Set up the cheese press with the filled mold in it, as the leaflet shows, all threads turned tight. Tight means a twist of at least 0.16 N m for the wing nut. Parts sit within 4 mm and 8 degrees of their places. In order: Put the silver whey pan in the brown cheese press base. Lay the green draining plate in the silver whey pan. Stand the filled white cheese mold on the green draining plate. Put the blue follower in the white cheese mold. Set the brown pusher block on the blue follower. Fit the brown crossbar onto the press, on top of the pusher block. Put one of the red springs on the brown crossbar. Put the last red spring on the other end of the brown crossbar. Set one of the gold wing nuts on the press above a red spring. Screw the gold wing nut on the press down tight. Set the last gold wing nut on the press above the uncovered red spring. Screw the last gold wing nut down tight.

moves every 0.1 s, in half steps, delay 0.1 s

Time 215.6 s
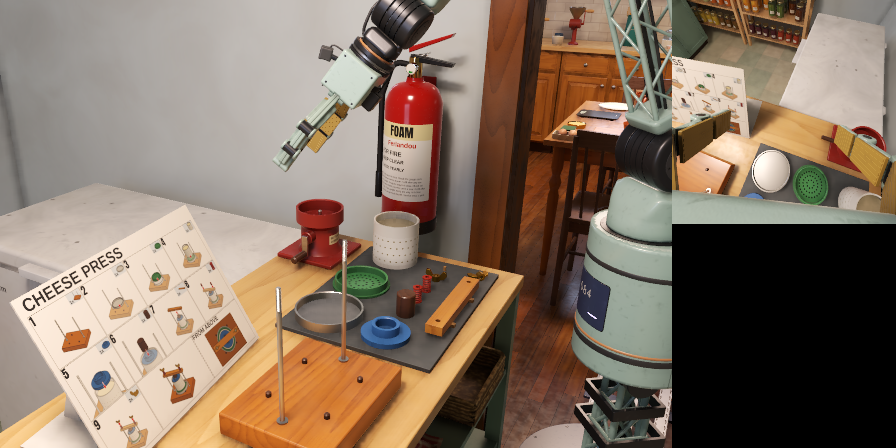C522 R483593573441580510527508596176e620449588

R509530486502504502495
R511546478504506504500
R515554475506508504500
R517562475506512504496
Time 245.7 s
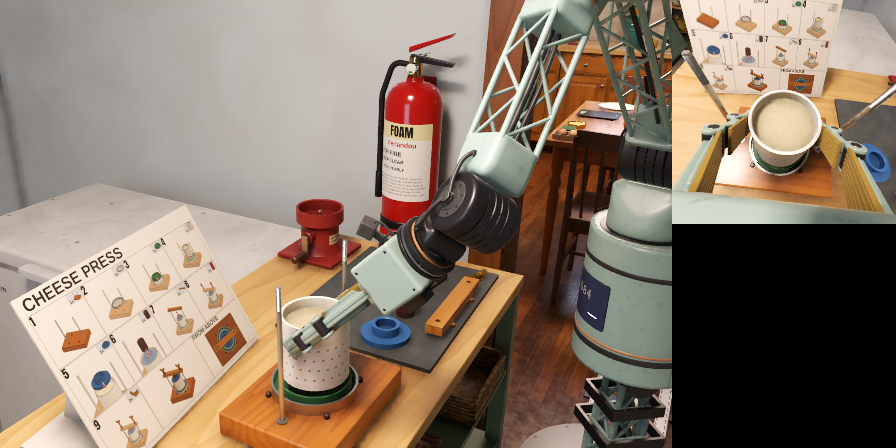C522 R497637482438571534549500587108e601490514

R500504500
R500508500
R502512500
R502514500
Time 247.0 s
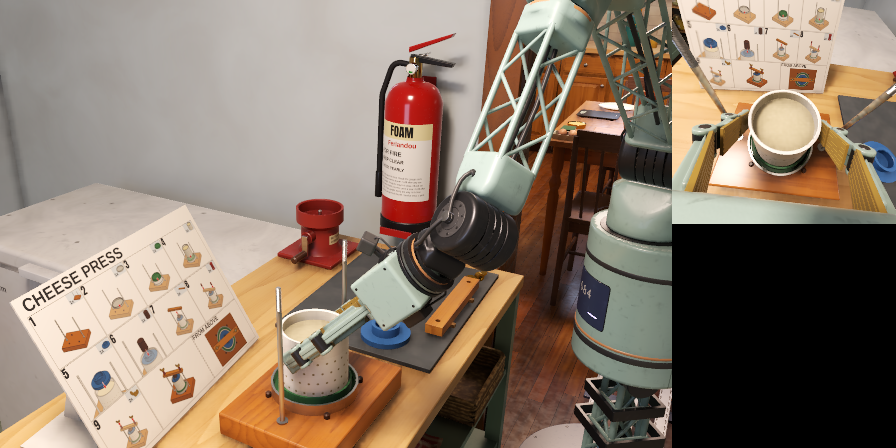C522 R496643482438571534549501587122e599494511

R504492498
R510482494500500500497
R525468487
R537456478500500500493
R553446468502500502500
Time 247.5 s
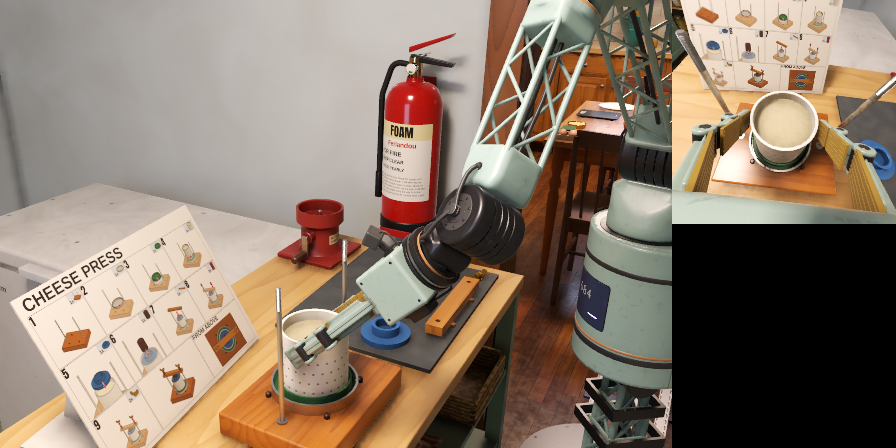C522 R499639481438571534548501587122e602491512

R564444465502500502492
R571452473502502502500
R574464495504502504491
R571490525506502504500
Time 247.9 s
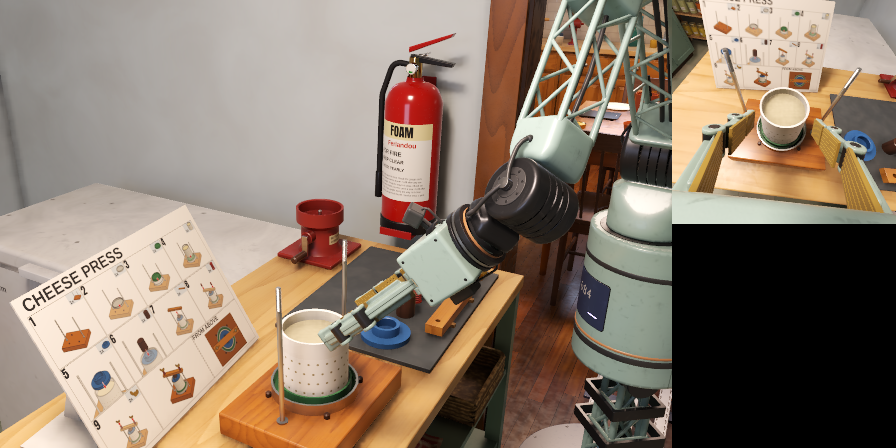C522 R513627474436569534548501588107e614484512

R560512555506502504493
R540532578504502504500
R532544590504502502495
R522550593504502502500
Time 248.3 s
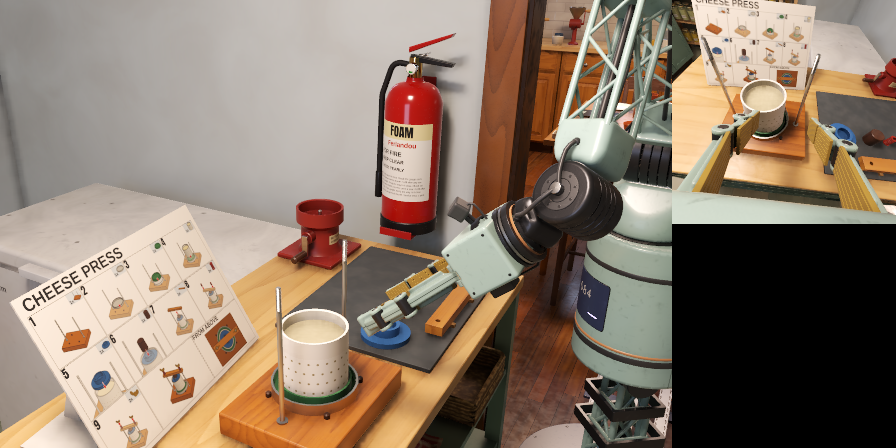C522 R526629485433565535548502588091e620479513

R518552593504502502494
R516554593504504500500
R516554593504504500497
R516552593504502500500
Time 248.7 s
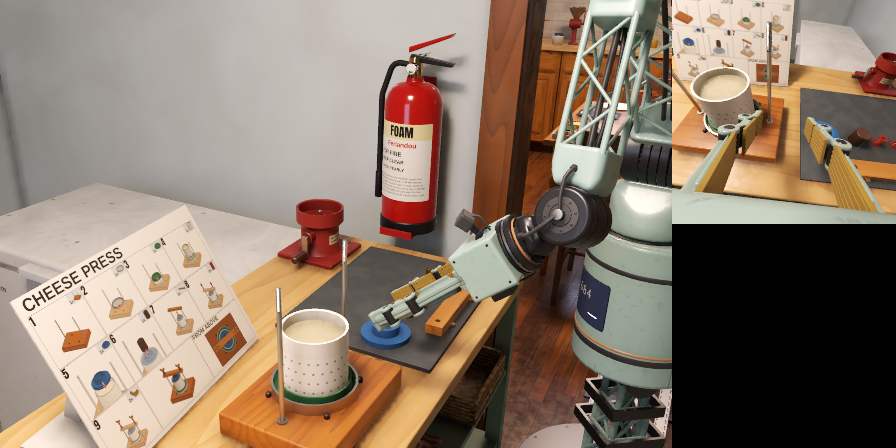C522 R530640505431563536547501588080e617480515

R516552591504502500500
R514548587
R512544579502504500500
R509532558
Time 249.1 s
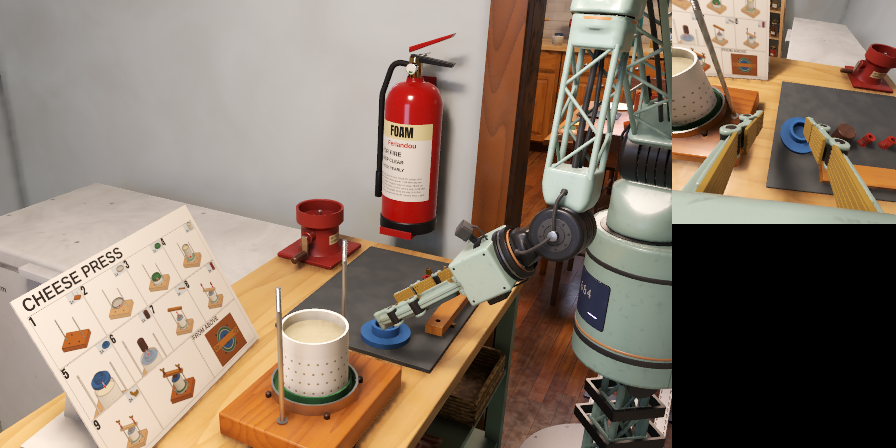C522 R533651525430561537547501588077e609485514

R506520534502502500500
R503510518
R502506508
R502502504
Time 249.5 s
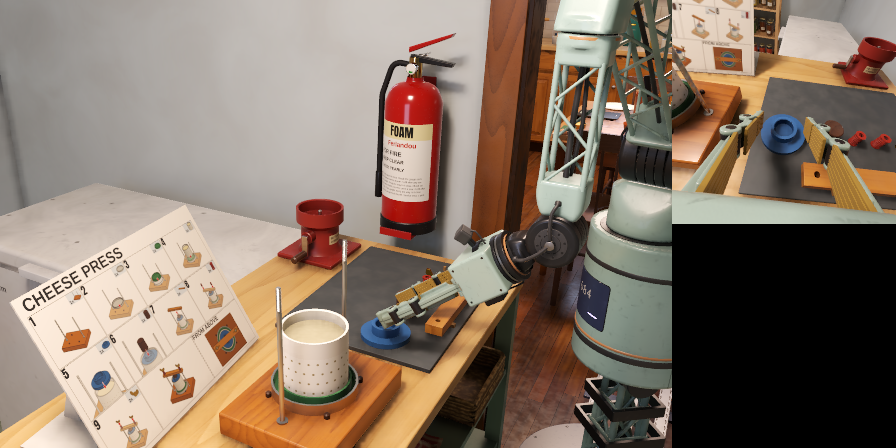C522 R534656534430560538548501588077e604488514

hold
hold
hold
R494510502
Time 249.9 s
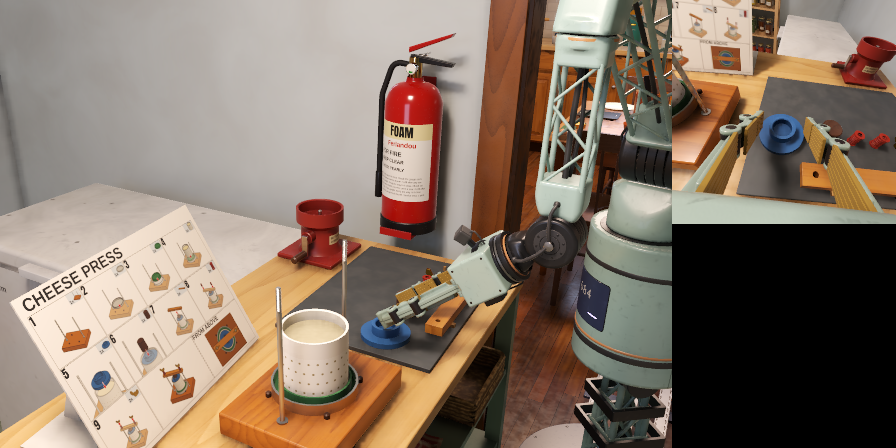C522 R535657534430560538548500587077e603488514

R490520506
R486530507
R488532509
R490524508
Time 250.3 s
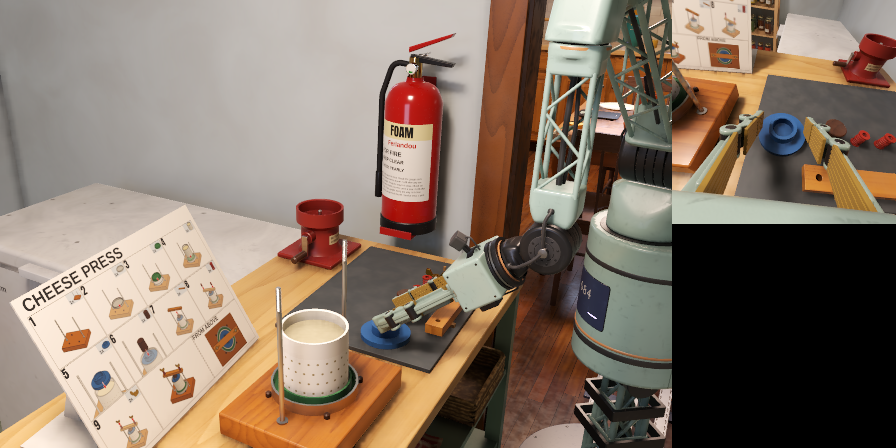C522 R533661535430561539549500587077e600492513

R494514504
R498506500
hold
hold
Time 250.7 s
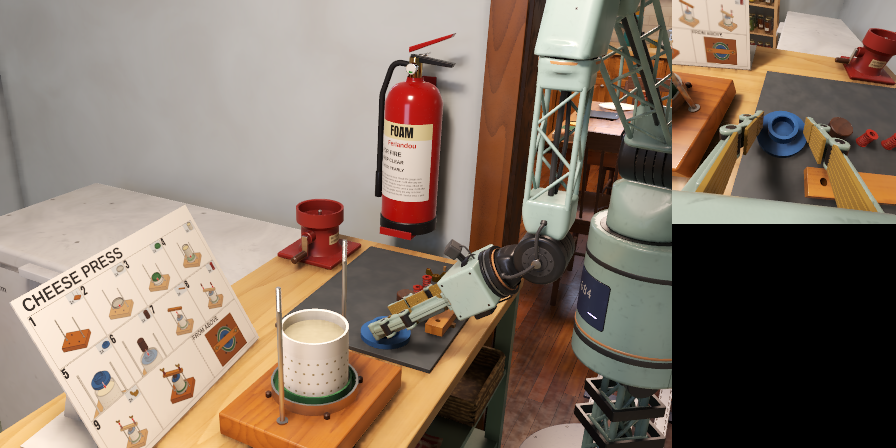C522 R531664536430560539549500587077e597496511

R500500500500500500460
R500500500500500500460
R500500500500500500460
R500500500500500500460
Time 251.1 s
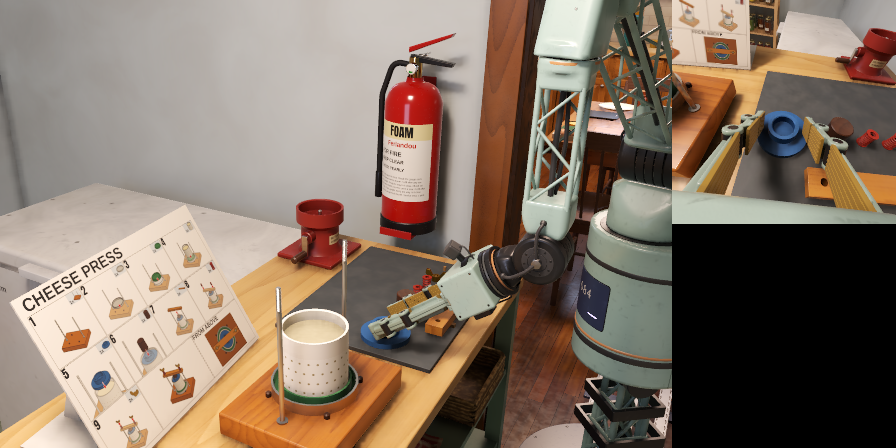C522 R531664536430560539549500587066e597496511

R500500500500500500460
R500500500500500500490
R500500500500500500490
R500500500500500500490
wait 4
R500490496
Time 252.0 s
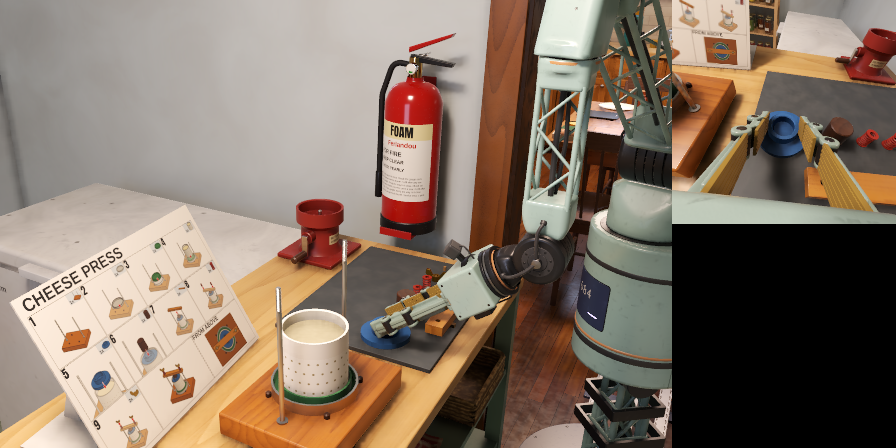C522 R531664536430560539549500587055e597496511

R500478492
R503456478500498500500
R502438464500494500500
R502424450500490500500
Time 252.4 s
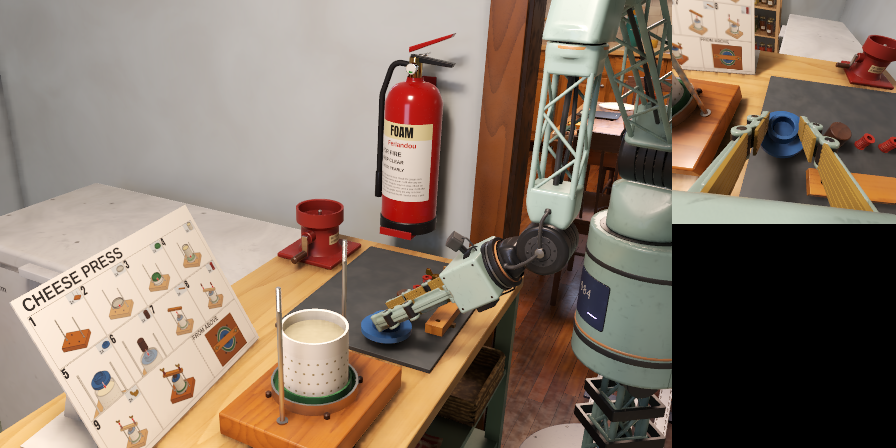C522 R531657533430560538547500588055e600491513

R499422438500486500500
R497424428500480500500
R493428424500474502500
R492430422498468502500
